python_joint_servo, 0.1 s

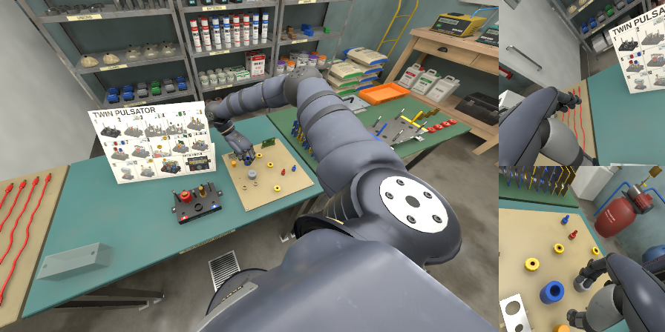R joints 94 37 -123 72 -70 99 10, 500 -330 72, 0 0 -100, -94 -35 0, 41, tips 15 19 124, 24 75 125, 6 75 126, -10 40 66, -21 40 59. L joints 78 49 -47 104 62 -98 40, 574 265 348, 0 0 -100, -100 0 0, 96, tips 15 12 123, 21 -106 124, 4 -106 125, -13 -107 122, -28 -104 102. Torso joints 706. Base. Head -39 51. Camera 109 -48 604, 49 -39 -78, -63 -78 0
right.servo_j([1.640, 0.637, -2.142, 1.261, -1.219, 1.721, 0.171])
right.gripper.move(0.041)
right.move_thumb(0.015, 0.019, 0.124)
right.move_index(0.024, 0.075, 0.125)
right.move_middle(0.006, 0.075, 0.126)
right.move_ring(-0.010, 0.040, 0.066)
right.move_little(-0.021, 0.040, 0.059)
left.servo_j([1.367, 0.862, -0.822, 1.807, 1.078, -1.717, 0.706])
left.gripper.move(0.096)
left.move_thumb(0.015, 0.012, 0.123)
left.move_index(0.021, -0.106, 0.124)
left.move_middle(0.004, -0.106, 0.125)
left.move_ring(-0.013, -0.107, 0.122)
left.move_little(-0.028, -0.104, 0.102)
torso.move(0.706)
base.move(0.000, 0.000, 0.000)
head.move(-0.678, 0.890)

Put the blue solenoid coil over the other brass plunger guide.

right.servo_j([1.611, 0.642, -2.151, 1.183, -1.248, 1.712, 0.101])
right.gripper.move(0.042)
right.move_ring(-0.010, 0.040, 0.065)
left.servo_j([1.366, 0.863, -0.821, 1.807, 1.079, -1.716, 0.705])
head.move(-0.675, 0.889)
